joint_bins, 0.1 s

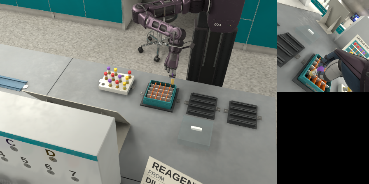R joints 78 73 -80 130 52 -77 70, 451 -257 131, 0 0 -100, 98 -18 0, 11, tips 13 26 104, 20 50 105, 5 50 105, -9 36 47, -18 35 43. Torso joints 667. Base. Camera 1581 -299 1158, -69 -8 -72, -11 99 -1

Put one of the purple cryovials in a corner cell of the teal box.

127 128 128 128 126 129 129 0 128 128 128 128 128 128 128 128 128 128 128 128 128 128 128 128 128 128 128
